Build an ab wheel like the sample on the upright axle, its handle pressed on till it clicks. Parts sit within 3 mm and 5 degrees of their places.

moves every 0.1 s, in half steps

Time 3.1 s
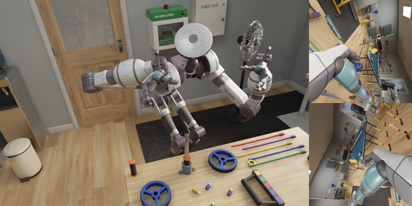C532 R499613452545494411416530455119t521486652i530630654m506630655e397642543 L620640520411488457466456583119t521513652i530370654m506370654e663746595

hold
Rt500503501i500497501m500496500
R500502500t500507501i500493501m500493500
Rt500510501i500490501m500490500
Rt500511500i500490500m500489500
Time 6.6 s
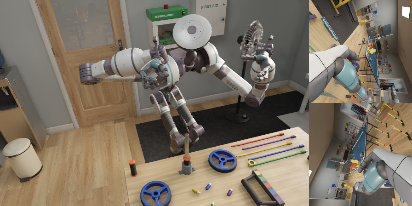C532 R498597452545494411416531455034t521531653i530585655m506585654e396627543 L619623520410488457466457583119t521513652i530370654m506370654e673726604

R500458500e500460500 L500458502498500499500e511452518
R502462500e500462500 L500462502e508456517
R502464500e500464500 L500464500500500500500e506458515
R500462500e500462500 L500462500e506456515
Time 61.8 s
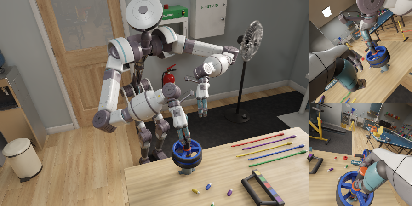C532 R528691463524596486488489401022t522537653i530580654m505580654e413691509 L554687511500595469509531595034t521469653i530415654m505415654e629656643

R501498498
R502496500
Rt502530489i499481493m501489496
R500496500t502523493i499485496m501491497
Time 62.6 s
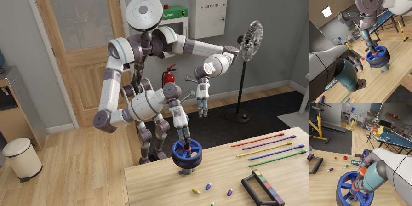C532 R528690463524596487488489401023t522537653i530579654m505580655e414691509 L555687510500595469509531595034t521469653i530415654m505415654e629655643

R500502500t501500500i500501500m499500500
R499502502t500499500m500501500
Ri500501500m500501500
R500502500t500500499i500501500m500501500
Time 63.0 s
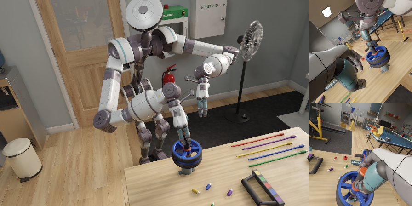C532 R528690463524596487488489401027t522534653i530582655m505582655e414691509 L554687511500595469509531595034t521469653i530415654m505415654e629655643

Rt500498500i500503500m500503500
Rt500493500i500507500m500507500
Rt500490500i500510500m501511499
Rt500489500i500511500m501511500
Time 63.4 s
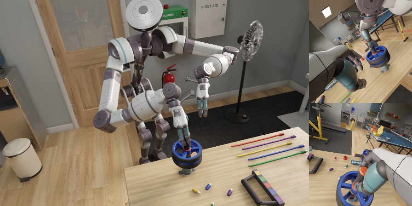C532 R528691463524596487488489401043t522527653i530590655m505590654e414691509 L555687511500595469509531595034t521469653i530415654m505415654e629655643

R496498501t500489500i500511500m501510500
R478482503t500490500i500510500m500510500
R458464504t500489500i500511500m500510500
R436450508t500489500i500511500m500511500e451474494
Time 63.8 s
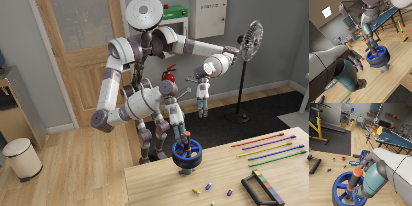C532 R522685464524596487488489401069t521514653i530604655m505603654e410689509 L555687511500595469509531595034t521469653i530415654m505415654e629655643

R420446511500500502500t500490500i500510500m500509500e437470495
R415444513t500493500i500505500e432470500
R413448513e427470504
R412452511
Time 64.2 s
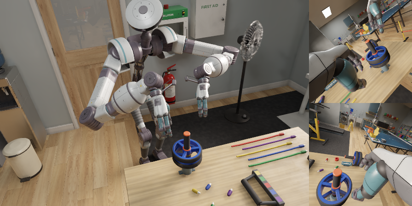C532 R503674466524596486488489401085t521505653i530611655m505610654e395683509 L554687511500595469509531595034t521469653i530415654m505415654e629655643

R414454511
R426460510
R444470508
R472484503
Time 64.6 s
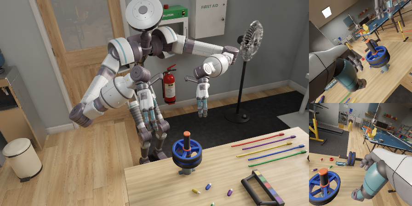C532 R489666468524596486488489401085t521505653i530611655m505610654e382678511 L554687511500595469509531595034t521469653i530415654m505415654e629656643

hold
hold
hold
hold
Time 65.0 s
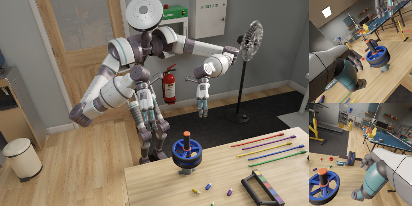C532 R489666468523596487488489401085t521505653i530611655m505610654e381677511 L555687511500595469509531595034t521469653i530415654m505415654e629656643

hold
hold
R500500500
hold
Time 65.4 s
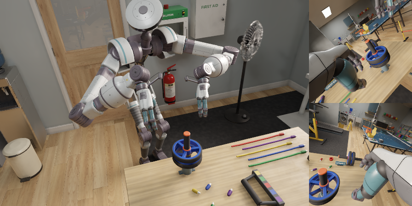C532 R489666468523596487488489401085t521505653i530611655m505610654e381677511 L555687511500595469509531595034t521469653i530415654m505415654e629656643

hold
hold
hold
hold
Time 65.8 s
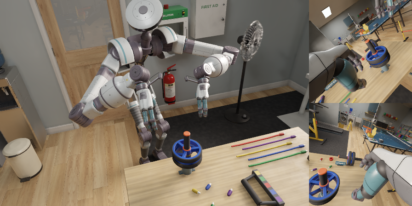C532 R489666468523596487488489401085t521505653i530611655m505610654e381677511 L554687511500595469509531595034t521469653i530415654m505415654e629656643

done
